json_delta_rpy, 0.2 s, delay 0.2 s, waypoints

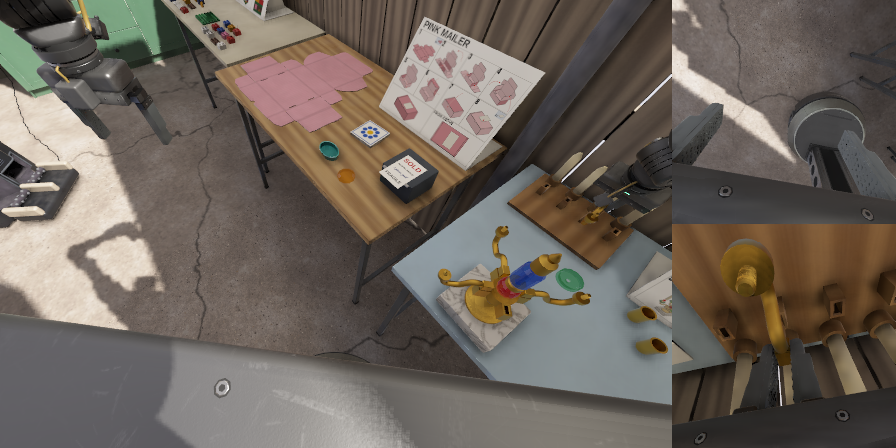R 610 -612 95, 27 -28 -92, 73 68 0, 14. L 474 421 314, 0 0 -100, 0 -100 0, 110. Base. Camera 120 8 635, 54 7 -84, 12 -99 0

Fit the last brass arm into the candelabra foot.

{"right": {"position": {"x": -7.3, "y": 59.5, "z": 50.0}, "rotation": {"roll": 0.0, "pitch": -0.1, "yaw": 16.5}, "grip": 0.00}, "left": {"position": {"x": -0.1, "y": -0.1, "z": -0.7}}}
